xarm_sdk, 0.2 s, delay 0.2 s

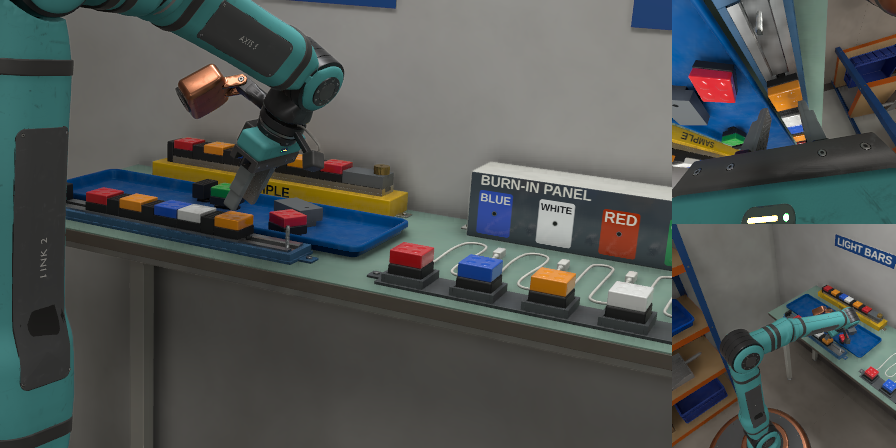R 624 41 77, 5 47 -88, -99 12 0, 39. Camera -712 -676 453, 89 37 -26, 40 -92 5
arm.set_servo_cartesian([624.0, 40.9, 76.9, 179.9, 28.0, -96.9])
arm.set_gripper_position(301)

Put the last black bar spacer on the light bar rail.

arm.set_servo_cartesian([664.1, 81.0, 85.5, 179.8, 27.9, -116.1])
arm.set_gripper_position(294)
